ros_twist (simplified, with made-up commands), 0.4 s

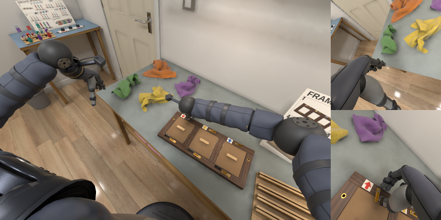R 589 56 38, 0 0 -100, 97 -26 0, 19, tips 15 30 124, 24 65 126, 6 64 126, -10 40 66, -21 39 60. L 423 436 227, -14 -6 -99, -90 -40 15, 96, tips 15 12 123, 21 -106 124, 4 -106 125, -13 -107 122, -28 -104 102. Base. Camera 123 27 612, 62 23 -75, 35 -94 0

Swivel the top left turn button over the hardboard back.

right_twist: {linear: {x: -0.008, y: 0.008, z: 0.034}, angular: {x: 0.00, y: 0.00, z: 0.00}}
right_gripper: {position: 0.021}
right_thumb: {thumb_x: 0.001, thumb_y: -0.003, thumb_z: 0.001}
right_index: {index_x: 0.000, index_y: 0.000, index_z: 0.000}
right_middle: {middle_x: 0.000, middle_y: 0.000, middle_z: 0.000}
right_ring: {ring_x: 0.000, ring_y: 0.000, ring_z: 0.000}
right_little: {little_x: 0.000, little_y: 0.000, little_z: 0.000}
left_twist: {linear: {x: 0.000, y: 0.000, z: 0.000}, angular: {x: 0.00, y: 0.00, z: 0.00}}
left_gripper: {position: 0.096}
left_thumb: {thumb_x: 0.000, thumb_y: 0.000, thumb_z: 0.000}
left_index: {index_x: 0.000, index_y: 0.000, index_z: 0.000}
left_middle: {middle_x: 0.000, middle_y: 0.000, middle_z: 0.000}
left_ring: {ring_x: 0.000, ring_y: 0.000, ring_z: 0.000}
left_little: {little_x: 0.000, little_y: 0.000, little_z: 0.000}
cmd_vel: {linear: {x: 0.000, y: 0.000}, angular: {z: 0.000}}
